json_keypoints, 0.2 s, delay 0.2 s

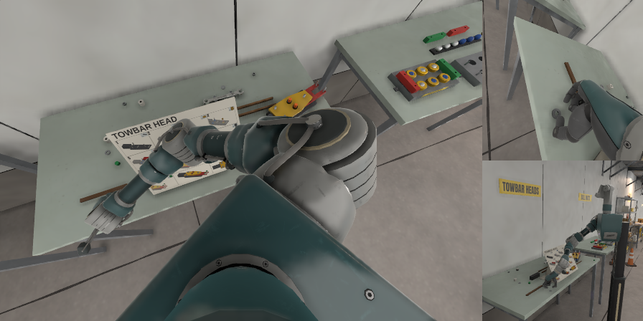R 492 226 22, 0 -1 -100, 96 28 0, 18, tips 16 24 107, 17 70 107, 6 43 75, -10 40 66, -21 39 59. Base. Head -49 69. Camera 90 -42 732, 23 -27 -93, -76 -65 0
{"arm": {"points": [492.5, 227.1, 141.9, 473.9, 220.4, 22.0, 510.7, 231.0, 21.8], "thumb": [16.4, 23.6, 106.7], "index": [16.9, 70.4, 107.5], "middle": [6.1, 43.5, 74.7], "ring": [-9.7, 40.5, 66.0], "little": [-21.4, 38.6, 59.1]}, "base": [0.0, 0.0, 0.000], "head": [-0.859, 1.200]}

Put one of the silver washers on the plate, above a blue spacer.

{"arm": {"points": [491.3, 225.5, 140.5, 472.7, 219.1, 20.5, 509.4, 229.6, 20.4], "index": [17.0, 70.4, 107.4], "middle": [6.0, 43.5, 74.4], "ring": [-9.8, 40.4, 65.3], "little": [-21.2, 38.6, 59.1]}, "base": [0.1, -0.1, 0.000], "head": [-0.858, 1.200]}
